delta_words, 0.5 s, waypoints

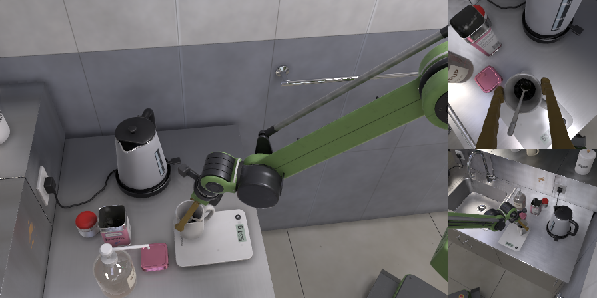R -84 1042 658, -33 93 15, 39 -1 92, 84. Camera 1145, 1 76 65, 100 -2 0

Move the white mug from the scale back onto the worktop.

R right 2 up 35 away 11 tipaway 0 close 10
